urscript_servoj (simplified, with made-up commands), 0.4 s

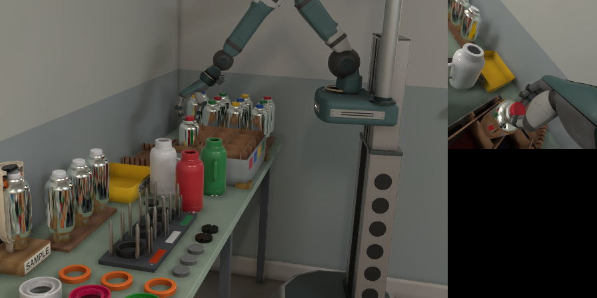R joints -7 32 115 -4 0, 608 84 217, 1 0 -100, 99 12 1, 27, tips 15 25 124, 24 66 125, 7 68 125. Torso joints 718. Base. Camera 312 2149 689, 8 -96 -27, -100 -9 4
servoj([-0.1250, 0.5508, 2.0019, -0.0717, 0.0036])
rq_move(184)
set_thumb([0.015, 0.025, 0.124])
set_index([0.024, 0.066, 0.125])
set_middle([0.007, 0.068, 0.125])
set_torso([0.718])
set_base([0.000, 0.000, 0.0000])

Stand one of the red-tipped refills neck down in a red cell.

servoj([-0.1245, 0.6162, 1.9988, -0.1359, 0.0032])
rq_move(224)
set_thumb([0.016, 0.043, 0.119])
set_index([0.022, 0.055, 0.122])
set_middle([0.006, 0.060, 0.122])
set_base([0.000, 0.000, -0.0004])
